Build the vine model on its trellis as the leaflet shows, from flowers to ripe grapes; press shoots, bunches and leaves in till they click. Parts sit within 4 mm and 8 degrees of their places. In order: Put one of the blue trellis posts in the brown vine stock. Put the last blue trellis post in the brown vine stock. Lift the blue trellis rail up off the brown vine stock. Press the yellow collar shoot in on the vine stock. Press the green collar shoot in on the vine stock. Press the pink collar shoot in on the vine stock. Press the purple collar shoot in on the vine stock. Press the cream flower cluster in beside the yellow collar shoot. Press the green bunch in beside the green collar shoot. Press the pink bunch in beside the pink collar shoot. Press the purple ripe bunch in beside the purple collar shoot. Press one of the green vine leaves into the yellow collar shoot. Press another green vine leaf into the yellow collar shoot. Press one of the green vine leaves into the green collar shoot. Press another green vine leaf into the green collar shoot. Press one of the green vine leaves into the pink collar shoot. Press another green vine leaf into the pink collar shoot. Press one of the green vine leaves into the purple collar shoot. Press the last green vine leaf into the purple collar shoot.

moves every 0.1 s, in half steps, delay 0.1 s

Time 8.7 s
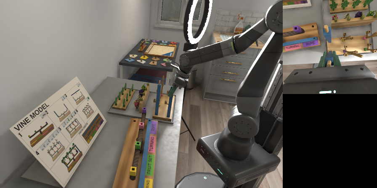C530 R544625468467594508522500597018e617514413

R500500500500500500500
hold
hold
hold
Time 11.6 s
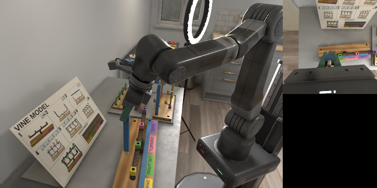C530 R488592362466594506514499599018e589520392

R476588415
R485592448
R494584479
R500562498
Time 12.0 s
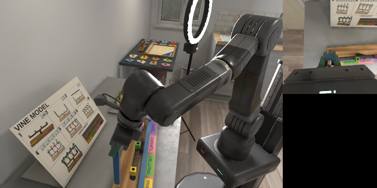C530 R483609346466594505513499599018e580525383

R502540502
R502518502
hold
hold
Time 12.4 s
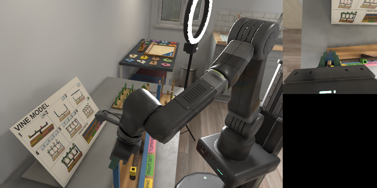C530 R483617346466594504512500599018e579526382

hold
hold
R503498504
hold
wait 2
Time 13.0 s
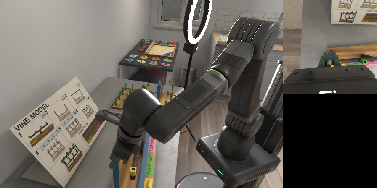C530 R483616346466594504512500599018e579526382

R498502502
R494508503
R496508503
R500506502
R502506502
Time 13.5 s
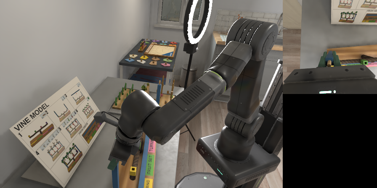C530 R482618346466594504512500599018e578526382

R502508502
hold
hold
hold
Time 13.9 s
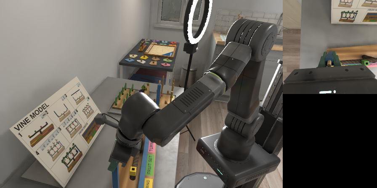C530 R483619346466594504512500599018e578527381

R500508502
R500518502
R500522502
R502518502
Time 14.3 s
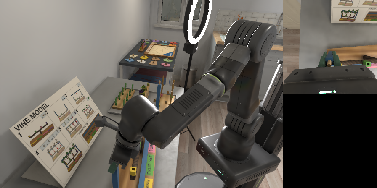C530 R482622346466594504512500599018e577527381

hold
R502502502
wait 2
R500500502500498500529
hold
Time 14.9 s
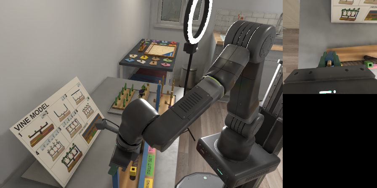C530 R483624346466594504512500599018e576528380

hold
hold
hold
R502498502
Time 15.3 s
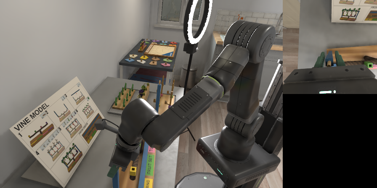C530 R482624346466594504512500599047e576528380

hold
hold
hold
R502482502
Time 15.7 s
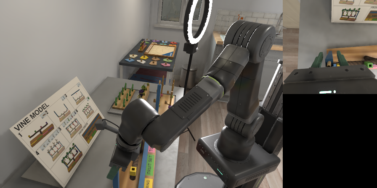C530 R482624346466594504512500599047e576528380

R502462502
R502428500
R502402502
R503394508
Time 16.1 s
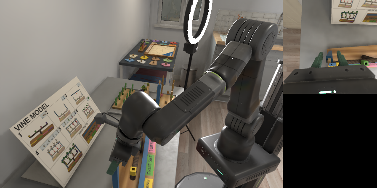C530 R483614346466594504511500599047e580525383

R507404519500502500500
R516436548
R527468581500502500500
R538492607500502500500
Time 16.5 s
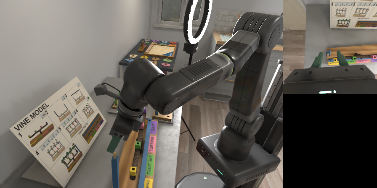C530 R484597351466594504512500599047e585522388

R544502622500504500500
R547506628
R547506628502504500500
R547506628
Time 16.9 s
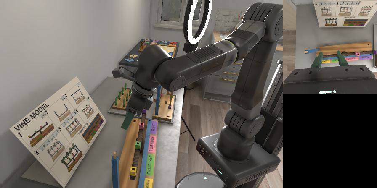C530 R494597379466594504514501599047e600516403

R545506628
R545506628500504500500
R545508626
R545506626502504500500
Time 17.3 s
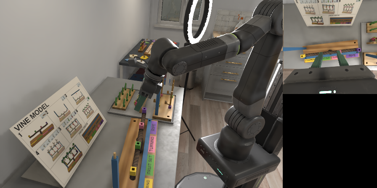C530 R504599406466594505516501599047e612514411

R545506628
R545506628502504500500
R545508628
R545508628502504498500
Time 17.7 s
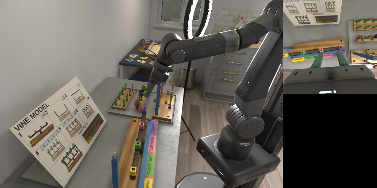C530 R512600430466594506518501598047e618514413

R543506627
R543506625502504500500
R542510619
R533522594
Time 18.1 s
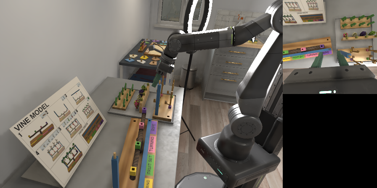C530 R523602460466594506520501598047e617514413

R521536566502502500500
R510538535
R504530513
R502516502
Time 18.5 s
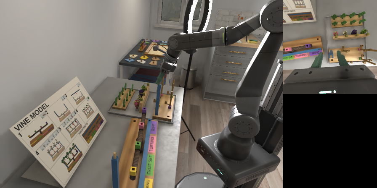C530 R527609472466594507521500598047e612514416

hold
hold
hold
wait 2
R499498496
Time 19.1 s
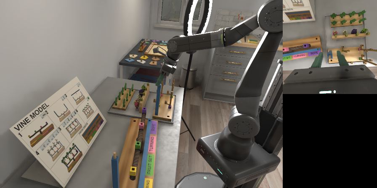C530 R527610472466594508521500598047e612514416

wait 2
R500500498
hold
R500502500
R500516500500502498500
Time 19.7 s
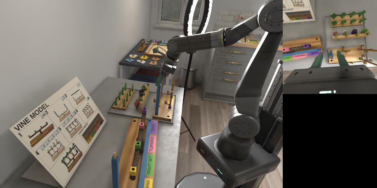C530 R527610472466594508521500598047e612514416

R500534500
R500554500
R500562500
R502552498
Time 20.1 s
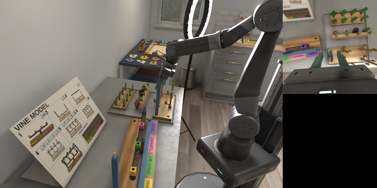C530 R527617472467594508522500598047e608514418

R502534498
R502516498
hold
hold
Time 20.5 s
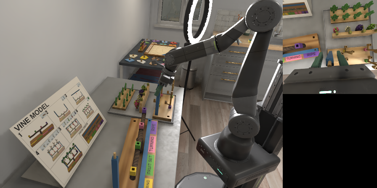C530 R527625472467594508522500598047e604515420

R502500500500500500460
R500500500500500500460
R500498498500500500460
hold
hold
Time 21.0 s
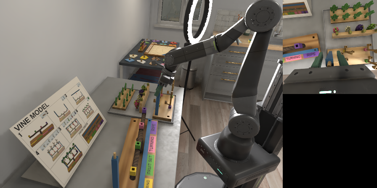C530 R526625472467594508522500598037e604515420

R502500500500500500474
hold
hold
hold
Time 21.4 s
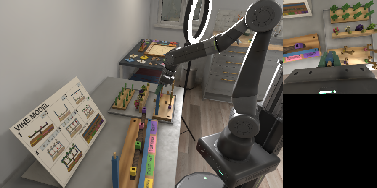C530 R527625472467594507522500598018e604515420

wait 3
R500488498
R500474498
R500460498
R500452498
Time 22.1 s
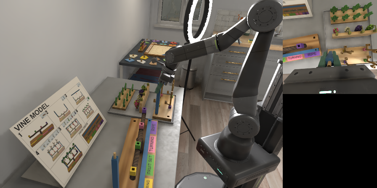C530 R526622472467594507522500597018e605515419

R486440490
R466434479500496502500
R432452458500492500500
R406478442500490500500
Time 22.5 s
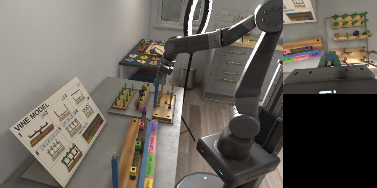C530 R519609467467594507520500598018e608514417

R392494434500490500500
R396500436498490502500
R419518450498492502500
R446538466500494502500
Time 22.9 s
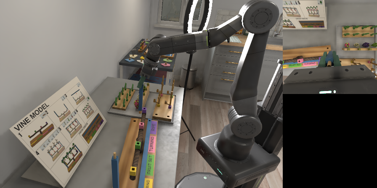C530 R498609455467594504513500599018e595516418

R475540484
R493532495
R502516500
hold
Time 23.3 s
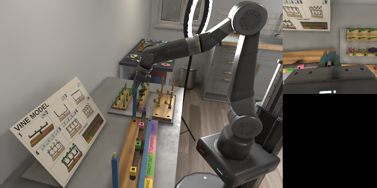C530 R495616453466594504512500599018e590518419

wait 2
R502498498
R504500497
R505506495
R506508497
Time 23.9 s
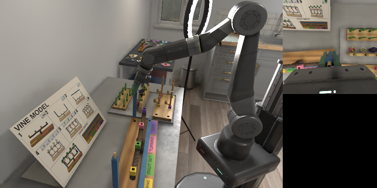C530 R495617453466594504512500599018e590518418

R504508497
R502506498
R502508498
R502506500
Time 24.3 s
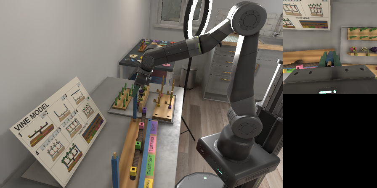C530 R495619453466594504512500599018e589518419

hold
hold
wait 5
R504508499
R504518499
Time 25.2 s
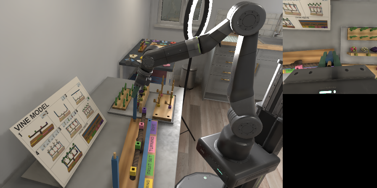C530 R495619453466594504512500599018e589518419

R502522500
R502518498
R502510498
hold
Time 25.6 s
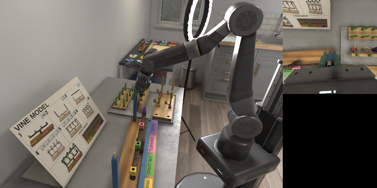C530 R495624453466594504512500599018e587519419

hold
R502500500500500500529
hold
hold
hold
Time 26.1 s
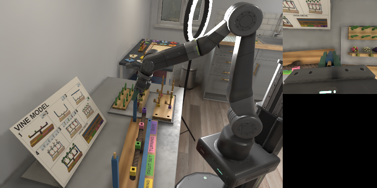C530 R495624453466594504512500599018e587519419

hold
hold
hold
hold
